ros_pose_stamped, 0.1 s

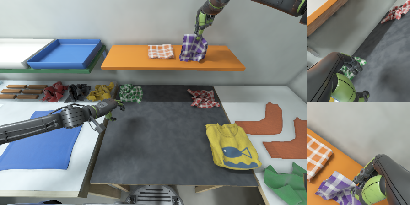R 679 -182 407, 6 1 -100, 100 0 6, 0, tips 15 29 124, 22 44 124, 3 43 124, -10 43 56, -22 42 51. L 457 192 111, 26 -16 -95, -81 50 -31, 46, tips 15 -17 124, 24 -77 125, 6 -77 125, -10 -40 66, -22 -39 60. Base. Camera 102 2 609, 66 1 -75, 2 -100 0
right_pose: {position: {x: 0.6789, y: -0.1824, z: 0.4073}, orientation: {x: 0.708, y: 0.706, z: 0.023, w: 0.018}}
right_gripper: {position: 0.0000}
right_thumb: {thumb_x: 0.0154, thumb_y: 0.0295, thumb_z: 0.1239}
right_index: {index_x: 0.0223, index_y: 0.0442, index_z: 0.1236}
right_middle: {middle_x: 0.0034, middle_y: 0.0430, middle_z: 0.1236}
right_ring: {ring_x: -0.0100, ring_y: 0.0433, ring_z: 0.0558}
right_little: {little_x: -0.0218, little_y: 0.0417, little_z: 0.0510}
left_pose: {position: {x: 0.4568, y: 0.1922, z: 0.1106}, orientation: {x: -0.483, y: 0.862, z: -0.134, w: 0.077}}
left_gripper: {position: 0.0458}
left_thumb: {thumb_x: 0.0152, thumb_y: -0.0165, thumb_z: 0.1242}
left_index: {index_x: 0.0236, index_y: -0.0771, index_z: 0.1252}
left_middle: {middle_x: 0.0063, middle_y: -0.0775, middle_z: 0.1254}
left_ring: {ring_x: -0.0098, ring_y: -0.0400, ring_z: 0.0659}
left_little: {little_x: -0.0215, little_y: -0.0391, little_z: 0.0599}
base: {forward: 0.0000, left: 0.0000, turn_left: 0.000}

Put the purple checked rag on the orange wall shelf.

right_pose: {position: {x: 0.6916, y: -0.1822, z: 0.3982}, orientation: {x: 0.707, y: 0.706, z: 0.034, w: 0.028}}
right_thumb: {thumb_x: 0.0165, thumb_y: 0.0474, thumb_z: 0.1185}
right_index: {index_x: 0.0205, index_y: 0.0379, index_z: 0.1208}
right_middle: {middle_x: 0.0053, middle_y: 0.0375, middle_z: 0.1204}
right_ring: {ring_x: -0.0101, ring_y: 0.0436, ring_z: 0.0556}
right_little: {little_x: -0.0214, little_y: 0.0415, little_z: 0.0513}
left_pose: {position: {x: 0.4568, y: 0.1922, z: 0.1105}, orientation: {x: -0.483, y: 0.862, z: -0.134, w: 0.076}}
left_gripper: {position: 0.0457}
left_thumb: {thumb_x: 0.0154, thumb_y: -0.0162, thumb_z: 0.1242}
left_index: {index_x: 0.0236, index_y: -0.0776, index_z: 0.1249}
left_middle: {middle_x: 0.0063, middle_y: -0.0769, middle_z: 0.1247}
left_ring: {ring_x: -0.0098, ring_y: -0.0400, ring_z: 0.0660}
left_little: {little_x: -0.0214, little_y: -0.0391, little_z: 0.0600}
base: {forward: 0.0000, left: 0.0001, turn_left: 0.000}
